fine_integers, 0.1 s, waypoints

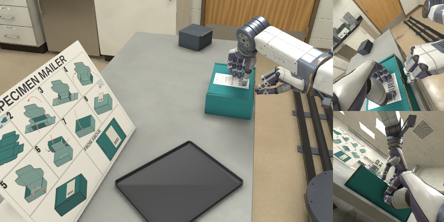R 532 46 825, 82 -4 -57, 57 -3 82, 0, tips 14 41 124, 18 52 126, 7 44 68, -9 41 60, -21 40 55. L 588 44 865, 1 0 -100, -7 100 0, 33, tips 15 -22 124, 21 -71 125, 4 -70 125, -13 -72 122, -28 -74 109. Base. Camera 715 996 1374, 11 -81 -57, -99 -14 0
53165,4615,82543,16809,15930,8299,0,1447,4116,12406,1777,5241,12589,655,4410,6806,-947,4111,6041,-2116,4012,5455,58824,4360,86518,-1084,31341,-71,3299,1533,-2246,12397,2122,-7057,12513,429,-7033,12478,-1272,-7184,12191,-2796,-7406,10927,0,0,0

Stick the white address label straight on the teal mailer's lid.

53194,4610,82458,16838,15944,8272,0,1519,4562,12247,1782,4873,12476,656,4411,6827,-956,4132,6032,-2084,4011,5442,58895,4453,86109,-1112,31380,10,3402,1500,-2208,12409,2117,-7112,12550,414,-7253,12528,-1275,-7275,12193,-2789,-7393,10926,10,77,1
